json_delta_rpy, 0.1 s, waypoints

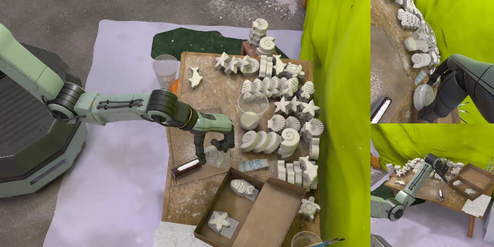R 713 391 112, 47 -6 -88, 26 96 7, 40, tips 18 -4 148, 28 70 149, 7 42 92, -12 39 81. Camera 1206 -155 1452, -40 34 -85, 64 77 0

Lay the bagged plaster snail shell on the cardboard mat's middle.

{"arm": {"position": {"x": -24.1, "y": 5.8, "z": -1.8}, "rotation": {"roll": -0.1, "pitch": 0.9, "yaw": 4.8}, "grip": 0.22, "thumb": {"thumb_x": 1.5, "thumb_y": 12.8, "thumb_z": 1.4}, "index": {"index_x": -1.1, "index_y": -10.0, "index_z": -3.7}, "middle": {"middle_x": 0.0, "middle_y": 0.0, "middle_z": -0.1}, "ring": {"ring_x": 0.0, "ring_y": 0.0, "ring_z": -0.1}}}
